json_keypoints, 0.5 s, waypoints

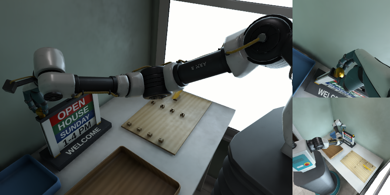R 448 -631 255, 1 1 -100, 34 -94 0, 18, tips 9 30 123, 25 64 124, 4 64 124, -9 40 63, -21 39 57. Base. Camera 478 -3 698, -49 -65 -58, -81 58 3
{"arm": {"points": [446.9, -631.7, 375.3, 441.0, -613.1, 255.4, 454.2, -649.0, 255.3], "thumb": [9.2, 30.5, 122.7], "index": [24.7, 63.8, 124.4], "middle": [4.4, 63.6, 123.9], "ring": [-9.4, 40.0, 63.1], "little": [-20.7, 39.4, 57.1]}, "base": [0.0, 0.0, 0.000]}

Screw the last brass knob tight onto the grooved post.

{"arm": {"points": [447.6, -632.1, 375.0, 452.1, -622.2, 255.0, 441.8, -640.9, 255.0], "thumb": [21.8, 43.2, 119.4], "index": [22.4, 57.5, 122.7], "middle": [5.8, 58.3, 122.5], "ring": [-10.4, 40.0, 58.6], "little": [-21.1, 40.7, 52.9]}, "base": [-0.1, -0.1, -0.001]}
